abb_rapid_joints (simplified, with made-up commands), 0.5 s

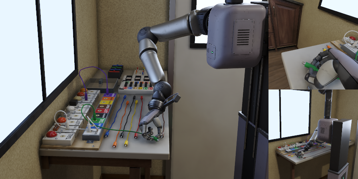R joints 74 38 52 120 -8 37 -50, 336 56 1, -18 48 -86, 94 34 0, 2, tips 15 28 90, 16 47 92, 6 37 58, -8 34 52. Torso joints 829. Base. Camera 586 1248 543, -14 -95 -28, -99 15 0
MoveAbsJ [73.8,37.8,52.4,119.9,-7.7,36.7,-49.7], v10, fine, tool0;
g_MoveTo 1.6;
Set_thumb [14.6,27.5,90.1];
Set_index [16.0,46.9,91.7];
Set_middle [5.6,36.6,57.6];
Set_ring [-8.2,33.7,51.8];
Set_torso [828.5];
Set_base [0.0,0.0,0.0];

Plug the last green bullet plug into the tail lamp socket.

MoveAbsJ [103.2,29.1,48.1,127.0,22.5,44.5,-64.1], v300, fine, tool0;
g_MoveTo 0.0;
Set_thumb [15.1,31.7,88.5];
Set_index [16.7,42.5,89.7];
Set_middle [5.5,36.7,54.1];
Set_ring [-8.2,34.7,48.1];
